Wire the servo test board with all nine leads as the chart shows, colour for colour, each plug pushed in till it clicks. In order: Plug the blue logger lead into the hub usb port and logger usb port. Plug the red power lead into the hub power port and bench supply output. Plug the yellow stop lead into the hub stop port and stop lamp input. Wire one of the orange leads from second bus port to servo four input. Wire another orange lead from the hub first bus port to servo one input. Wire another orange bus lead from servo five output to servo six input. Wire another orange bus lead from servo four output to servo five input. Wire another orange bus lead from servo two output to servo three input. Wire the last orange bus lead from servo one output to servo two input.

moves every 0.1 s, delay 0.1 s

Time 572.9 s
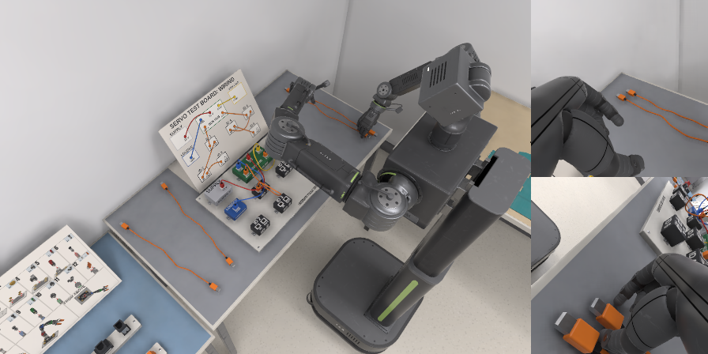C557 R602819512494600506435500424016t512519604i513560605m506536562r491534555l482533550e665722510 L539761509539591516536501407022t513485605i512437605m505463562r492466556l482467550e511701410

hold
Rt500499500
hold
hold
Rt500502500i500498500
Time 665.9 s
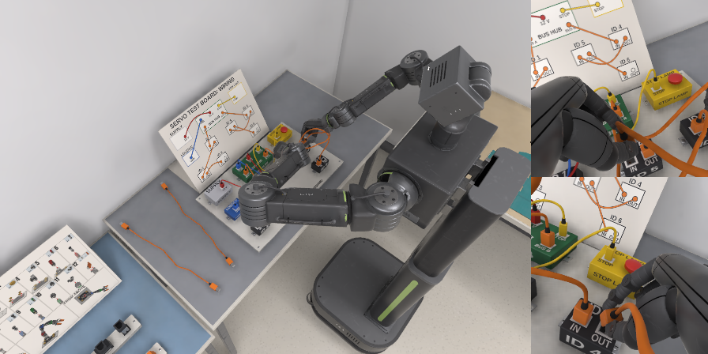C557 R537803491470592473425495565000t508529604i521545605m505538553r491536547l482535543e630730512 L518784459528590532577498437002t513471604i513451605m505462552r491464547l482465543e494715368

hold
hold
hold
hold
hold
R501500500t506513496i495488495
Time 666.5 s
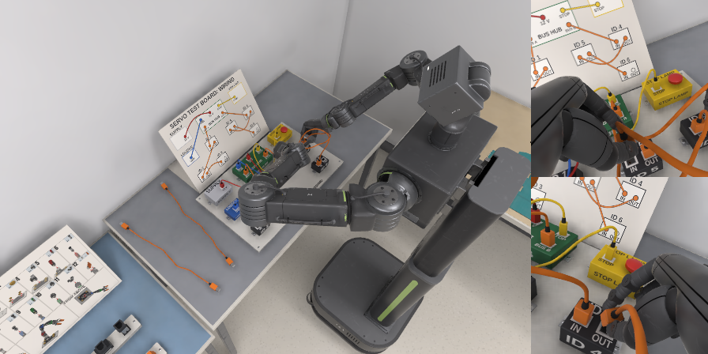C557 R537804491470592473425495565000t508530603i521545605m505538553r491536547l482535543e630730512 L518784459528590532577498437002t513471604i513451605m505462552r491464547l482465543e494715368

R501498500
R501495500t507512497
R501492499
R501490499
R501489499
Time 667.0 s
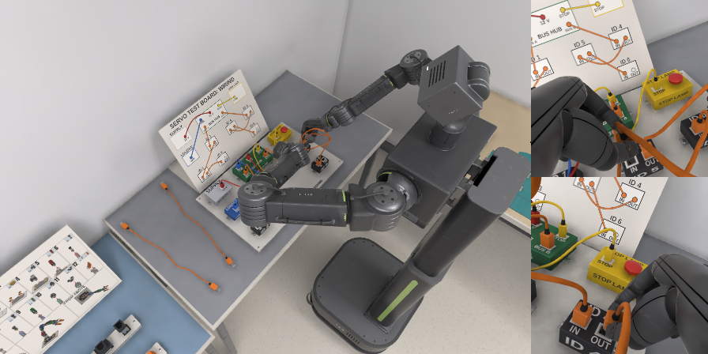C557 R536802491471592473425495565003t507527604i514546605m505538553r491536547l482535543e631730512 L518784459528590532577498437002t513471604i513451605m505462552r491464547l482465543e494715368

R501491499
hold
hold
hold
hold
R501500499499502499500
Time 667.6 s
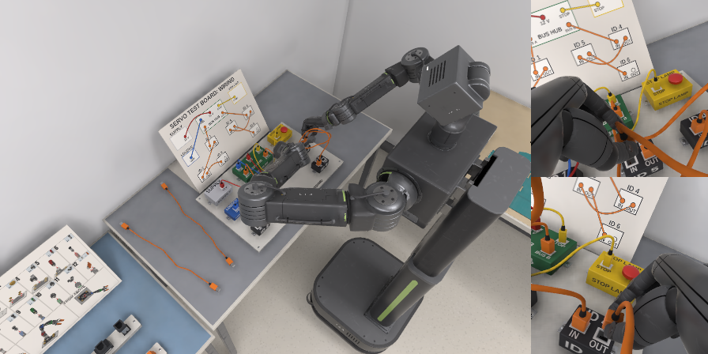C557 R537800491471592473425495565003t508527605i514546605m505538553r491536547l482535543e631728512 L518784459528590532577498437002t513471604i513451605m505462552r491464547l482465543e494714367

R500502499497504497500
R499504500495506495500e488495500
R499506500494508493500
R499507500494507494500
R499507499496505495500
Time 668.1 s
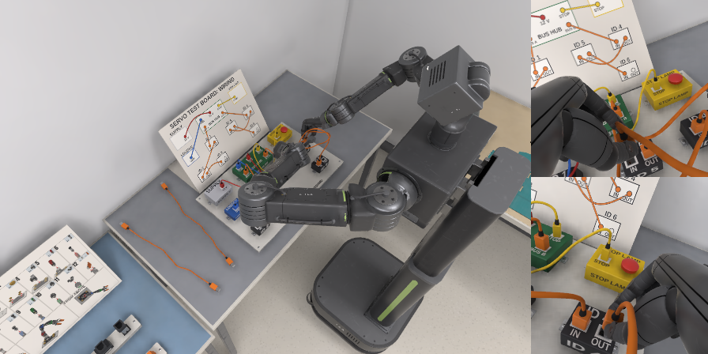C557 R536801491474592470429503571003t508527605i514546605m505538553r491536547l482535543e629727512 L518784459528590532577498437002t513471604i513451605m505462552r491464547l482465543e494715368

R500506500497502497500
R500505500499499498500
R501503499500497499500
R501501499500496500500
R501500499500499500500
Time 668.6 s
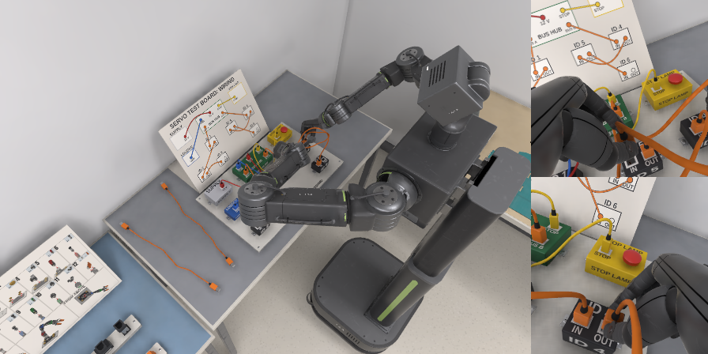C557 R536803491477592467430508571003t509527605i514546605m505538553r491536547l482535543e626727512 L518784459528590532577498437002t513471604i513451605m505462552r491464547l482465543e494715367

R501500500500502500500
R501501500500504500500
R501501499500506500500
R501501499500506500500
R501500499500506500500
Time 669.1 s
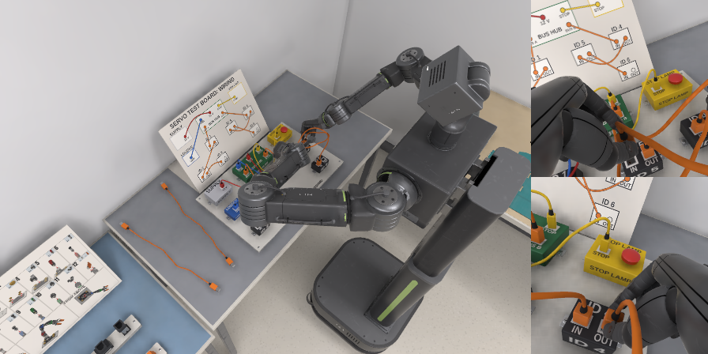C557 R536804491476591468433508573003t509527605i514546605m505538553r491536547l482535543e626728512 L518784459528590532577498437002t513471604i513451605m505462552r491464547l482465543e494715367

R500500499500503500500
R500501499500500500500
R500501499500497500500
R501501499500494500500
R501501500501493500500
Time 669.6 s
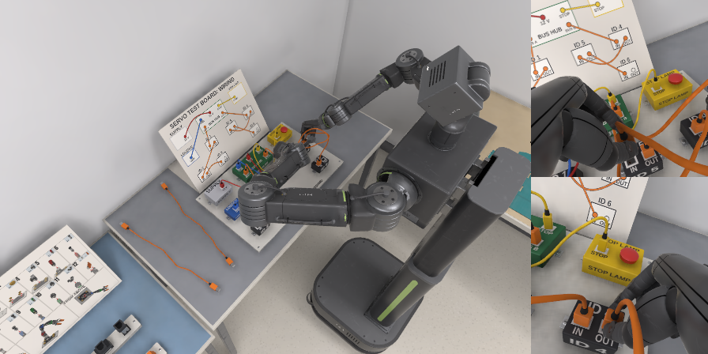C557 R536804491475591468434508575003t509527605i514546605m505538553r491536547l482535543e626728512 L518784459528590532577498437002t513471604i513451605m505462552r491464547l482465543e494715367

R500501500500494500500
hold
R501501500500499500500
R501501500500502500500
R501502499500503500500
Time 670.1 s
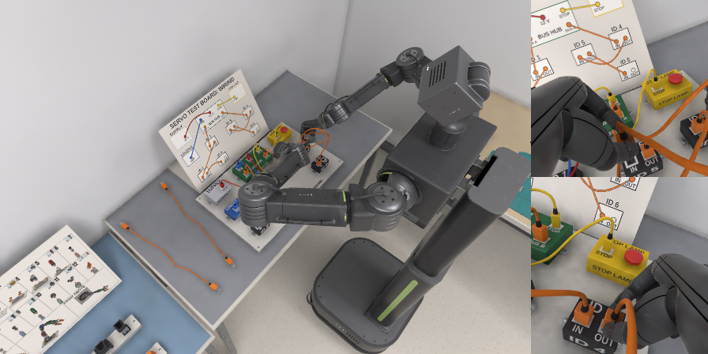C557 R536804491477591467430508571003t510526605i514546605m505538553r491536547l482535543e626727512 L518784459528590532577498437002t513471604i513451605m505462552r491464547l482465543e494715368

R501502499500503500500
R501503499
hold
R501502500501501500500
hold
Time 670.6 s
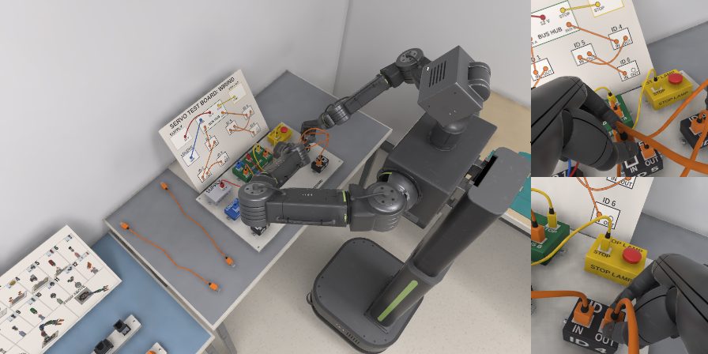C557 R536804491476591467432508573003t510526605i514546605m505538553r491536547l482535543e626728512 L518784459528590532577498437002t513471604i513451605m505462552r491464547l482465543e494715368

hold
R501502499500500500500
hold
hold
R501502500500501500500
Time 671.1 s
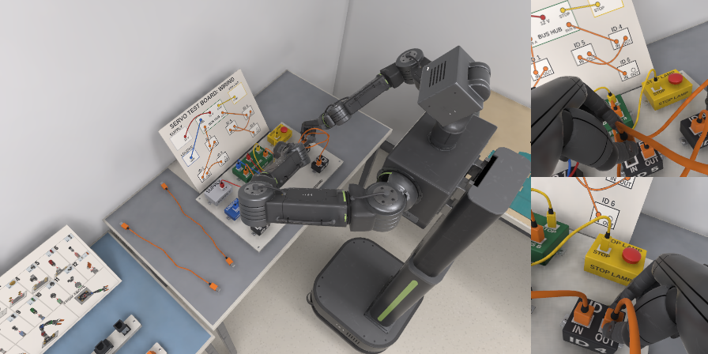C557 R536804491476591468432508573003t510526605i514546605m505538553r491536547l482535543e626729512 L518784459528590532577498437002t513471604i513451605m505462552r491464547l482465543e494715368

R501502500500503500500
R501502500500505500500
R501502500500505500500
R501501499500504500500
R501502499
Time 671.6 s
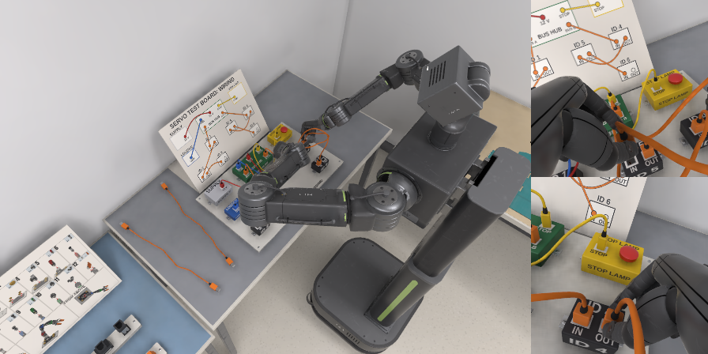C557 R536805492474591469436508576003t510526605i514546605m505538553r491536547l482535543e626730511 L518784459528590532577498437002t513471604i513451605m505462552r491464547l482465543e494715368

R501503499500499500500
hold
R501503500500497500500
hold
hold
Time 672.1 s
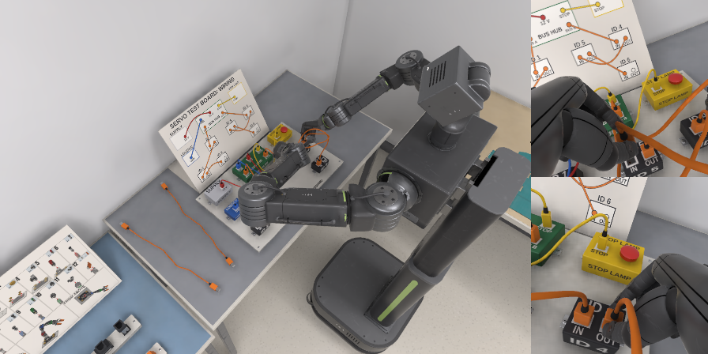C557 R536805491474591468435508575003t510526605i514546605m505538553r491536547l482535543e626730511 L518784459528590532577498437002t513471604i513451605m505462552r491464547l482465543e494715367

hold
hold
Rt505523491i504479490m500499501
Rt506533484i506469482
Rt507536481i507468479
R501503500i507468479
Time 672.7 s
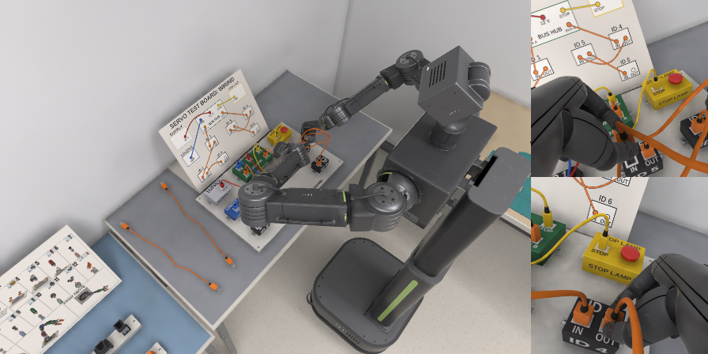C557 R536805491475591468434508575002t510527605i514545605m505537553r491536547l482535543e626730511 L518784459528590532577498437002t513471604i513451605m505462552r491464547l482465543e494715368

R501504500m500501499e496498500
R501506500i507468479e496500499
R501508500
R501510500
R502510500
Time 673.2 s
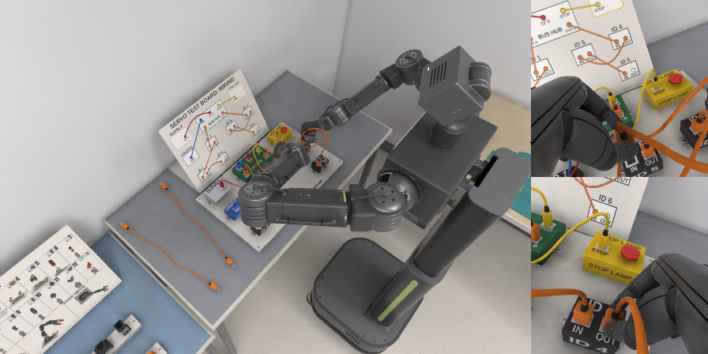C557 R536806491475591468434508575002t509527604i514545605m505538553r491536547l482535543e626729511 L518783459528590532577498437002t513471604i513451605m505462552r491464547l482465543e494714368

R502510501
hold
hold
hold
hold
R501505500t507533484i506471482m500499501
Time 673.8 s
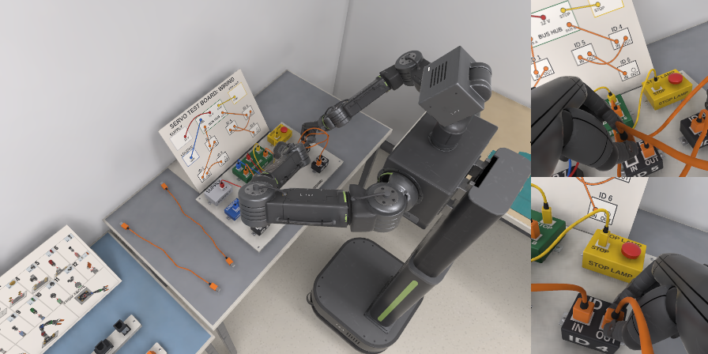C557 R536807492475591468434508575002t509527604i514545605m505538553r491536547l482535543e626730511 L518783459528590532577498437002t513471604i513451605m505462552r491464547l482465543e494715368

R501504500t505517493i502487493m500500503r500499502l500500502
R501502500t503498499i499508499m500497506r500499506l500499503
R502499500t503491500i499515500m500499505r500499507l501498506
R503495502t503491501i499517501r500499505
R505489503t502492501i499511501m500500502 L500499500
R509482506t501497500i500503500m500500502r500500501 L498501503
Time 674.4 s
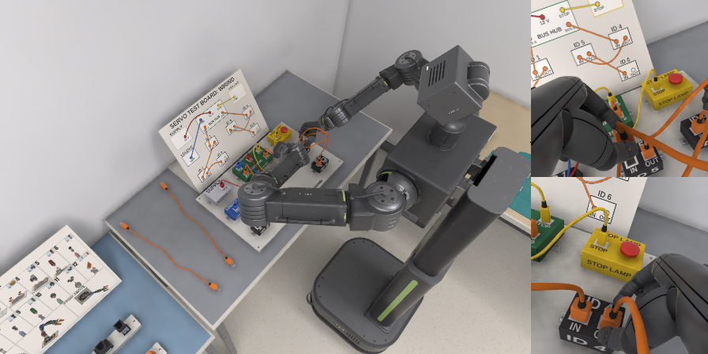C557 R536806492475591468434508575017t513519605i513560605m505536559r492534554l482533549e626730511 L518784460528590532577498437002t513471604i513451605m505462552r491464547l482465543e494715368

R513474508t499500500i500499500m500500503r500500501l500500501 L494505508501502501500
R518464510t499501500 L492513511
R523457509e528470510 L491520512501503502500
R530454500e533471508 L493527508
R535456488e534475505 L496530503
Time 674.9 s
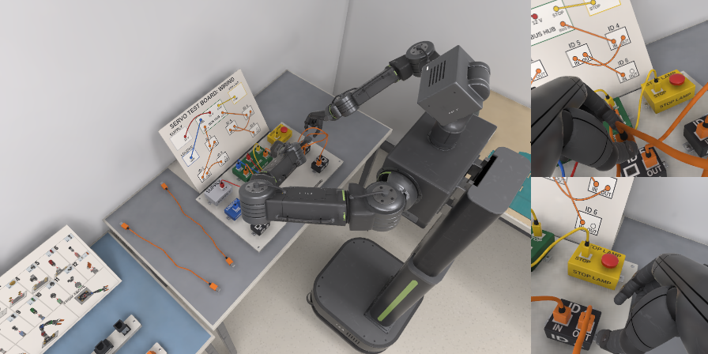C557 R543794496475591468434508575018t512518605i513561605m505536562r492534556l482533550e634723514 L515788463528590532576499435002t513471604i513451605m505462552r491464547l482465543e494716370

R535464480e531482502 L497527498
R531474477 L497522494
R521484482 L496515493
R512492489 L496509494
L497504496
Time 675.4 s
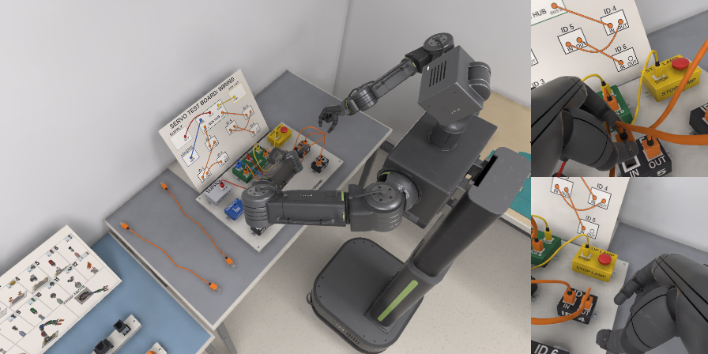C557 R555782489475591469434508575018t512518605i513561605m505536562r492534556l482533550e646716515 L514798463528591532575500434002t513471604i513451605m505462552r491464547l482465543e495723371

hold
hold
hold
L500502498
L500504498500501501500
L500508497501502502500
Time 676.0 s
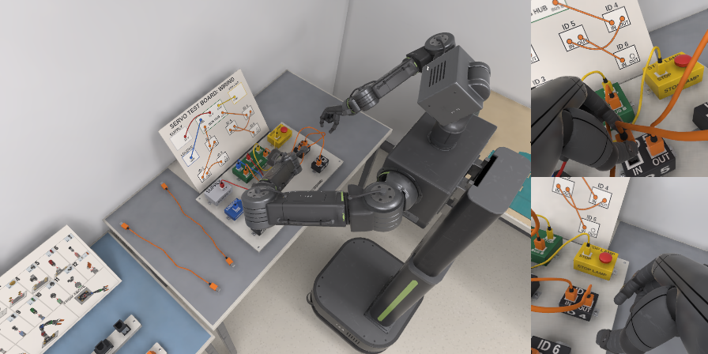C557 R555782489475591468434508575018t512518605i513561605m505536562r492534556l482533550e647715515 L513799462528591532575500434002t513471604i513451605m505462552r491464547l482465543e495724370

L501510497501503503500
L501510497
L501508498501502502500
L501506499500503501500
L501504499500503500500
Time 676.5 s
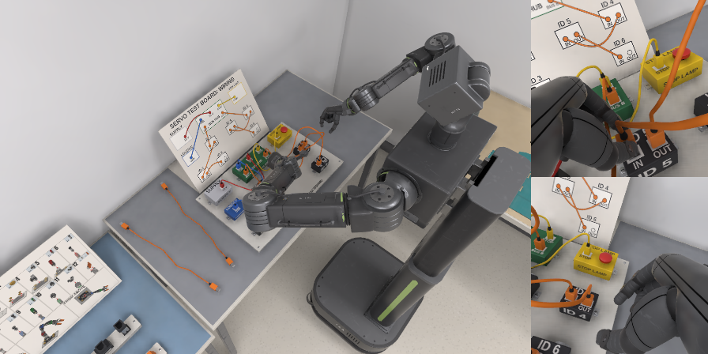C557 R555782489475591468434508575018t512518605i513561605m505536562r492534556l482533550e647715515 L513802461526591532573503432002t513471604i513451605m505462552r491464547l482465543e496726369

L500502499500503500500
L500500499500501500500
L500500499500499500500
L501500499500496500500e501502503
L501500499500495500500e501502503
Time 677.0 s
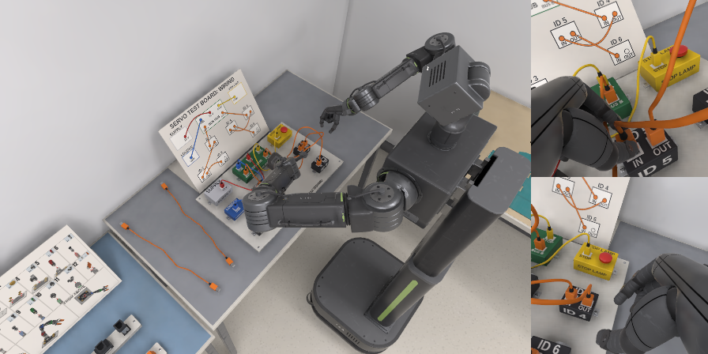C557 R555782489475591468434508575018t512518605i513561605m505536562r492534556l482533550e647715515 L513803461527591531572503431002t514471604i513451605m505462552r491464547l482465543e496727369

L501500499500495500500e501502503
Le501502502
L501501499500499500500
L500501499500502500500
L500501499500504500500
